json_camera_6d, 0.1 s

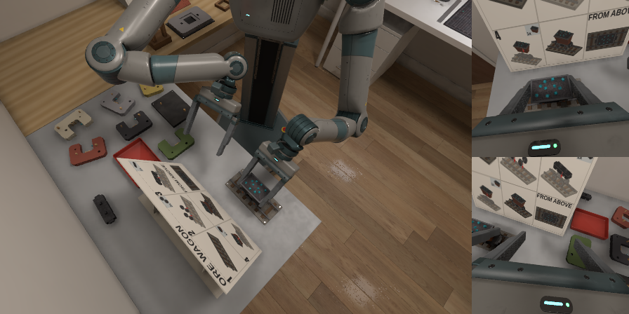R -109 -53 803, -40 82 41, -82 -52 23, 128. L 52 114 788, -51 73 46, -68 -66 31, 92. Base. Camera 832, 3 -44 -90
{"right": {"position": [-0.109, -0.053, 0.803], "rotation": [-0.399, 0.242, -0.885, -0.823, -0.520, 0.229], "gripper": 0.128}, "left": {"position": [0.052, 0.114, 0.788], "rotation": [-0.527, 0.155, -0.836, -0.683, -0.663, 0.308], "gripper": 0.092}, "base": [0.000, 0.000, 0.000]}

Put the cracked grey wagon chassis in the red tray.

{"right": {"position": [-0.109, -0.053, 0.803], "rotation": [-0.399, 0.242, -0.885, -0.823, -0.520, 0.229], "gripper": 0.128}, "left": {"position": [0.052, 0.109, 0.778], "rotation": [-0.527, 0.157, -0.835, -0.683, -0.663, 0.307], "gripper": 0.087}, "base": [0.000, 0.000, 0.001]}
